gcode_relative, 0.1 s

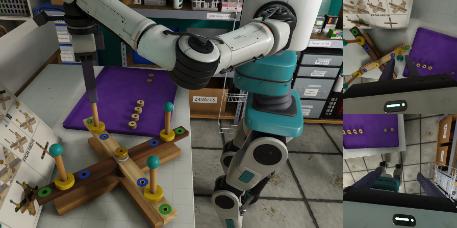R 278 -128 347, 0 0 -100, 0 -100 0, 128. L 476 451 193, 0 0 -100, 56 -83 0, 37. Base. Camera 102 991 568, 22 -79 -57, -95 -29 3

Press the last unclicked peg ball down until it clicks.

T2 G91 G1 X0.4 Y-0.3 Z2.5
